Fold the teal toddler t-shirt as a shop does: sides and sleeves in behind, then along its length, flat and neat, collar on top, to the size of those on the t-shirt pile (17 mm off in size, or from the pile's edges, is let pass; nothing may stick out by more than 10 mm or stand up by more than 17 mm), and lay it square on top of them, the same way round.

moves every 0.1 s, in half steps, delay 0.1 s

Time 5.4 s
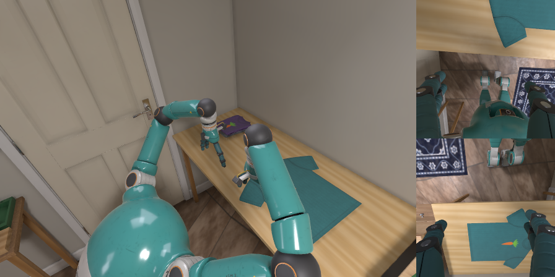C536 R521644363500600500446500584126t500425646i512574647m488574647e527623299 L486656432500600500553500415126t500575645i512426647m488426647e431625475

hold
R500496500 L500496500
R498488500e495486497 L498486498e513506504
R498474498e493468495 L498472498e522502506
R498458498e491456496 L500460500e519488502
R500450498e490452500 L500450500e516480499
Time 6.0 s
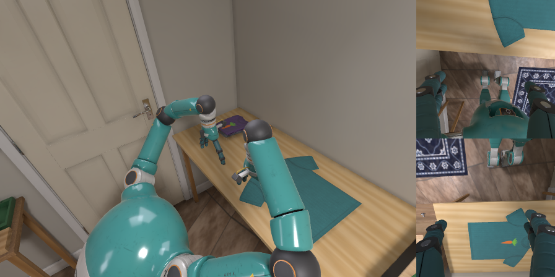C536 R520640363500600500446500584126t500425646i512574647m488574647e527620298 L486652431500600500553500415126t500575645i512426647m488426647e434626476

R500448500500500498500e490454502 L500448500502500500500e513474495
R500450500e492456502 L500450500e505466493
R500454500e494458499 L500454500e499462494
R500458500e493458497 L500460498e495460497
R500456500e493458497 L500458500e495458495
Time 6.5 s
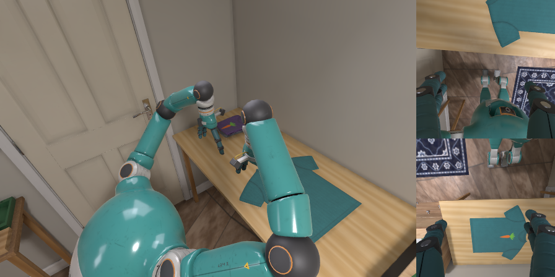C536 R520626362501600501446500584126t500425646i512574647m488574647e524607299 L486638431500600500553500415126t500575645i512426647m488426647e436617474

R500456500e493458497 L500456500500500498500e493458495
R500460500502500500500e493460497 L500458500e493460495
R500462500e495462497 L500462500e495462495
R500462500e496462499 L500462500e495460495
R500462500e496460501 L500462500e495460495
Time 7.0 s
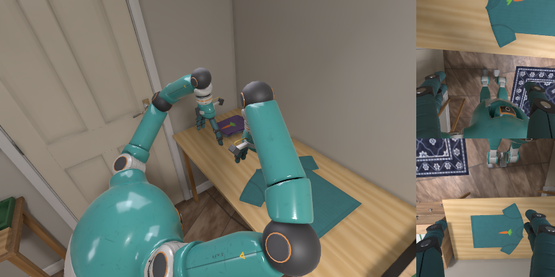C536 R520614362501600501446499584126t500425646i512574647m488574647e522595298 L486626431501600500553500415126t500575645i512426647m488426647e435606473

R500462500e496460501 L500462500e497460494
R502468502498500500500e496460499 L502468500e495462495
R503482504e497468496 L502482502500500502500e494470499
R505498503498500502500 L503498504498500502500
hold
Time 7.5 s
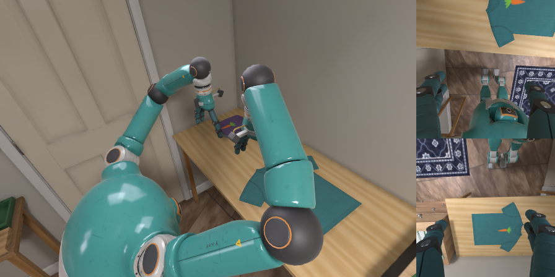C536 R520606363500600501446500584126t500425646i512574647m488574647e521585298 L486619431500600500553500415126t500575645i512426647m488426647e433595472

hold
hold
hold
hold
B506496500
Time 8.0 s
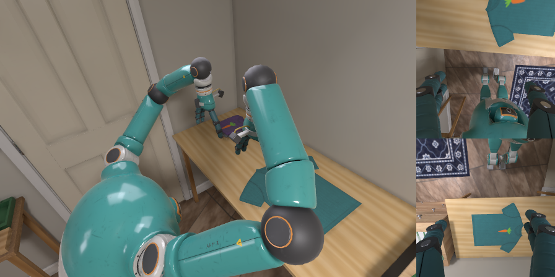C536 R521607363500600500446500584126t500425646i512574647m488574647e522585298 L486619432500600499553499415126t500575645i512426647m488426647e433596472

B517490500
B529482500
B538475500
B545471500
B549469499
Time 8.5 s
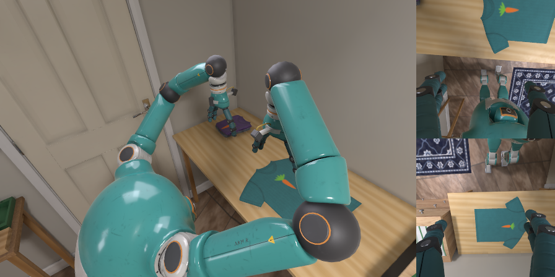C536 R537607363500600500446500584126t500425646i512574647m488574647e535585298 L502619432500600499553499416126t500575645i512426647m488426647e446596472

B549469499
B544472500
B536477500
L494498499 B527483500
B515491500
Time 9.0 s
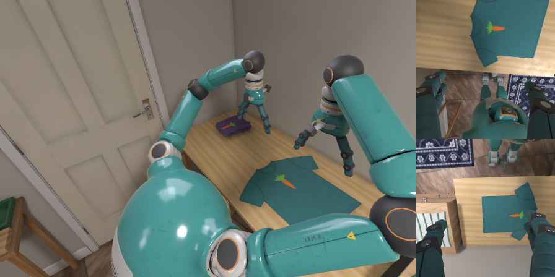C536 R566607363499600500446500584126t500425646i512574647m488574647e564585298 L532619431500600499553500415126t500575645i512426647m488426647e476596472

hold
hold
hold
hold
hold
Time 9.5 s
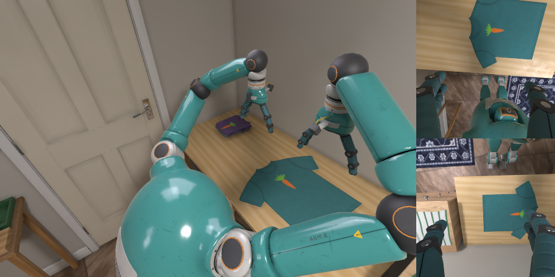C536 R567607363500600500446500584126t500425646i512574647m488574647e568585298 L533619431500600499553499415126t500575645i512426647m488426647e480596472

hold
hold
hold
hold
hold
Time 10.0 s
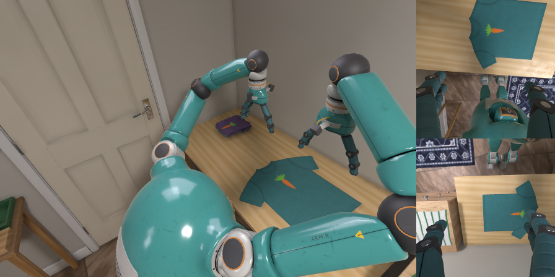C536 R568607363500600500446500584126t500425646i512574647m488574647e568585298 L533619432500600499553499415126t500575645i512426647m488426647e480596472

R502508502500494500500t500507500i500493500m500493500 L498506513502498498500e485494505
R504516501500490500500t500512500i500488500m500488500 L493510528505496495500e467488510
R507520503500486500500t500511500i500489500m500489500 L491512538507496495500e460488514
R507522505500484500500t500509499i500490499m500490499 L490516543509494494500e456488515
R509528504500480500500t500507500i500489500m500489500 L491520549509492492500e448488516
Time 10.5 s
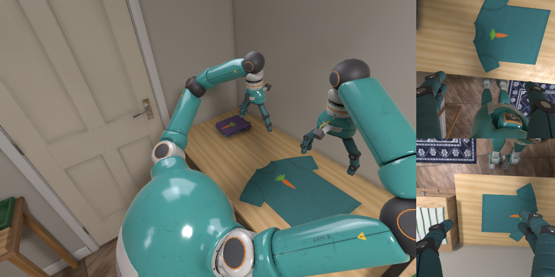C536 R569610363500600500439500579109t500436646i512562647m488562647e569586298 L532621438503600503556501417126t500575645i512426647m488426647e475594474

R509534504500478500500t500506500i500489500m500489500 L488522555510492490500e449498518
R511534506500476500500t500506500i500488500m500488500 L488522562510492490500e449508522
R511536506500474500500t500506500i500489500m500489500 L486524566512492489500
R511538506500474500500t500507500i500489500m500489500 L485526570514490489500
R514544508500472500500t500508500i500495500m500495500 L486530574514490489500
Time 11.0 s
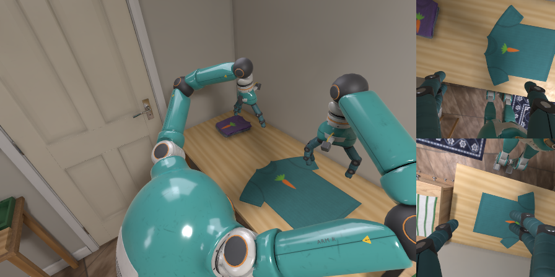C536 R572620365500600500423500564083t500446646i512546647m488546647e572590297 L529628455512598515562504422126t500575645i512426647m488426647e461594479

R516544507500470500500t500509500i500495500m500495500 L486528576514490489500
R516546507500470500500t500509500i500496500m500496500 L485530580514488487500
R514546508500468500500t500509500 L483532583516488487500
R514548508500466500500t500504499i500494499m500494499 L482532583516488487500
R516550507500466500500t500502500i500499500m500499500e507516497 L482534585516488487500
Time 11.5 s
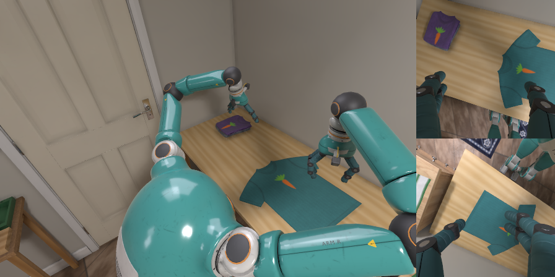C536 R576633367500600500408500539064t500458646i512539647m488539647e576597297 L524636477520593530571507430126t500575645i512426647m488426647e447602485

R516548507502468500500t500506499i500495499m500495499 L482534585516488487500
R516548507502468500500t500502500i500501500m500501500 L482532585518488486500
R516550507500466500500 L482532587518488486500
R516550507500466500500 L484534587516488487500
R514548508500468500500 L484534585516488487500
